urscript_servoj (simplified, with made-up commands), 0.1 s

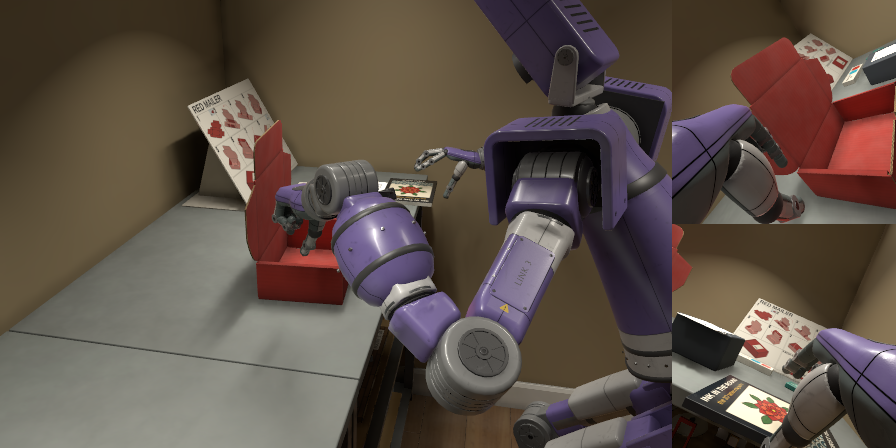R joints 39 53 12 72 125 -55 -69, 556 -445 844, 53 45 -72, 69 26 68, 93, tips 15 -9 124, 21 98 127, 4 100 125, -12 101 121. L joints 23 61 32 132 77 -65 2, 459 300 963, 34 -16 -93, -84 39 -37, 21, tips 15 -22 125, 15 -73 125, 6 -44 74, -10 -40 66. Torso joints 328. Base. Camera -129 1089 1385, 51 -78 -37, -84 -54 0
right: servoj([0.6735, 0.9242, 0.2119, 1.2483, 2.1882, -0.9621, -1.2075])
right: rq_move(7)
right: set_thumb([0.015, -0.009, 0.124])
right: set_index([0.021, 0.098, 0.127])
right: set_middle([0.004, 0.100, 0.125])
right: set_ring([-0.012, 0.101, 0.121])
left: servoj([0.4065, 1.0563, 0.5604, 2.2960, 1.3475, -1.1306, 0.0348])
left: rq_move(198)
left: set_thumb([0.015, -0.022, 0.125])
left: set_index([0.015, -0.073, 0.125])
left: set_middle([0.006, -0.044, 0.074])
left: set_ring([-0.010, -0.040, 0.066])
set_torso([0.328])
set_base([0.000, 0.000, 0.0000])

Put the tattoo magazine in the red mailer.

right: servoj([0.6889, 0.8900, 0.2383, 1.1972, 2.2253, -1.0221, -1.2618])
right: rq_move(25)
right: set_thumb([0.015, -0.004, 0.124])
right: set_index([0.021, 0.100, 0.125])
right: set_middle([0.004, 0.096, 0.125])
right: set_ring([-0.012, 0.097, 0.121])
left: rq_move(197)
